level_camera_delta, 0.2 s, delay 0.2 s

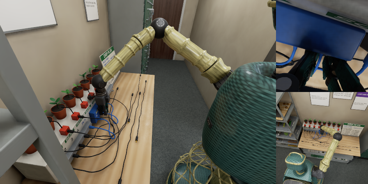R -212 594 642, 0 100 0, 13 0 99, 15. Base. Camera 652, 2 55 83, 100 -3 0

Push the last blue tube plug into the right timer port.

R503501500499500500513 B500500500
